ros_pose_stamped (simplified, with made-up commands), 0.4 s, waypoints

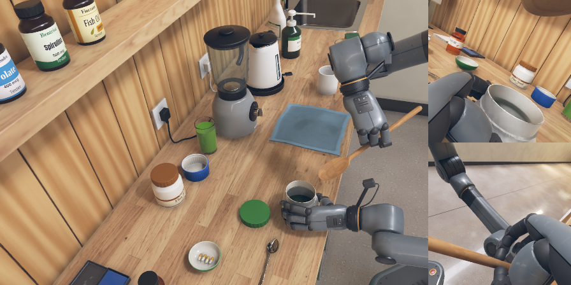R 380 -163 1137, -26 5 -97, 32 95 -4, 0, tips 17 34 107, 25 54 109, 6 45 63, -14 42 56. L 555 -206 955, 16 -90 -39, -98 -12 -14, 87, tips 17 10 122, 28 -93 126, 6 -93 125, -17 -92 121. Camera 905 314 1721, -19 -74 -65, -93 34 -11
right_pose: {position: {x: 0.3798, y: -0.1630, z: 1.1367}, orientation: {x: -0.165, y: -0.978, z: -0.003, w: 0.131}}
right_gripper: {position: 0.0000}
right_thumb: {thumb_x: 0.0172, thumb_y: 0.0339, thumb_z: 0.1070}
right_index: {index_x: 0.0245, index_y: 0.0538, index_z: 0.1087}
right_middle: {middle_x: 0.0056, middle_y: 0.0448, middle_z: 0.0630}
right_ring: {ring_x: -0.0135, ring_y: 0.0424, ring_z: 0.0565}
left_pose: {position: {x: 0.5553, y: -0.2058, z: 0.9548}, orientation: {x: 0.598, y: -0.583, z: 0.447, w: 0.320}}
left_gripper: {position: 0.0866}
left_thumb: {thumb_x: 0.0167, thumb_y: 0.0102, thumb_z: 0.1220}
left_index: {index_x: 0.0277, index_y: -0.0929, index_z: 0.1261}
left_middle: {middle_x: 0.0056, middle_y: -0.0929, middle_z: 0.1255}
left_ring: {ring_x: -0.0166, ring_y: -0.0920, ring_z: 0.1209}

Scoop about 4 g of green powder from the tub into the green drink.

right_pose: {position: {x: 0.3797, y: -0.1627, z: 1.1369}, orientation: {x: -0.165, y: -0.978, z: -0.002, w: 0.130}}
right_gripper: {position: 0.0001}
right_thumb: {thumb_x: 0.0227, thumb_y: 0.0493, thumb_z: 0.0997}
right_index: {index_x: 0.0235, index_y: 0.0387, index_z: 0.0978}
right_middle: {middle_x: 0.0056, middle_y: 0.0448, middle_z: 0.0629}
right_ring: {ring_x: -0.0134, ring_y: 0.0424, ring_z: 0.0564}
left_pose: {position: {x: 0.5828, y: -0.1911, z: 0.9786}, orientation: {x: 0.601, y: -0.580, z: 0.449, w: 0.318}}
left_gripper: {position: 0.0716}
left_thumb: {thumb_x: 0.0179, thumb_y: -0.0321, thumb_z: 0.1250}
left_index: {index_x: 0.0258, index_y: -0.0690, index_z: 0.1251}
left_middle: {middle_x: 0.0056, middle_y: -0.0661, middle_z: 0.1210}
left_ring: {ring_x: -0.0160, ring_y: -0.0864, ring_z: 0.1209}
